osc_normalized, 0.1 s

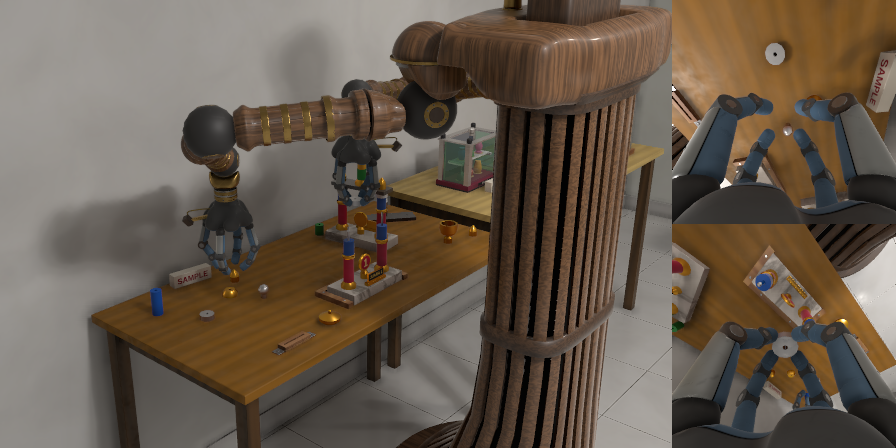R 473 11 987, 1 0 -100, 0 100 0, 35, tips 0 -26 179, 28 0 179, 0 28 179, -26 0 179. L 635 329 851, -1 0 -100, 87 49 -1, 50, tips 0 35 179, 35 0 179, 0 -34 179, -35 0 179. Base. Camera -878 1619 1713, 62 -70 -36, -75 -66 -1

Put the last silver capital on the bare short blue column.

[-0.048, 0.087, 0.005, 0.000, 0.000, 0.000, 0.80, 0.000, 0.000, 0.000, 0.000, 0.000, 0.000, 0.000, 0.000, 0.000, 0.000, 0.000, 0.000, 0.013, 0.116, -0.078, 0.001, 0.003, 0.089, 0.49, 0.000, 0.000, 0.000, 0.000, 0.000, 0.000, 0.000, 0.000, 0.000, 0.000, 0.000, 0.000, 0.000, 0.000, 0.000]
